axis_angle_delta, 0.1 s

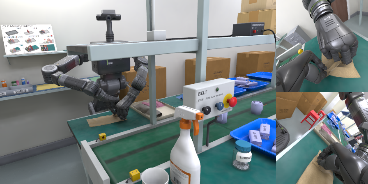R 452 -188 23, 14 14 -98, -2 99 14, 0, tips 18 42 125, 24 53 126, 7 50 127, -10 43 57, -22 42 52. L 540 -184 21, -10 -1 -99, -9 100 0, 0, tips 16 -31 124, 23 -45 124, 7 -45 124, -10 -43 56, -22 -42 51. Base. Camera 1482 -620 461, -83 49 -27, 51 86 -5

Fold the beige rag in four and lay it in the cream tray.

right position: -0.1 0.2 -0.4; rotation: 0.63 -0.01 -0.77 2.9; gripper: 0.0; thumb: -0.2 0.9 -0.3; index: -0.2 -0.6 -0.2; middle: -0.1 -0.8 -0.4; ring: 0.0 0.0 0.0; little: 0.0 0.0 0.0
left position: 0.0 0.0 0.0; thumb: 0.1 -1.7 -0.5; index: -0.2 0.6 -0.2; middle: -0.2 0.6 -0.4; ring: 0.0 0.0 0.0; little: 0.0 0.0 0.0
base: 0.0 0.0 0.0
